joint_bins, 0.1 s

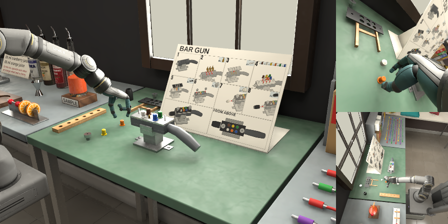R joints 27 7 19 114 -43 35 66, 487 -123 823, 0 0 -100, 71 -71 0, 20, tips 12 17 105, 12 62 106, 6 37 62. Torso joints 366. Base. Camera -295 -983 1284, 72 59 -37, 62 -78 -5

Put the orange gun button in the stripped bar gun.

127 130 127 129 124 126 132 38 128 128 128 128 127 128 128 128 128 128 128 128 128
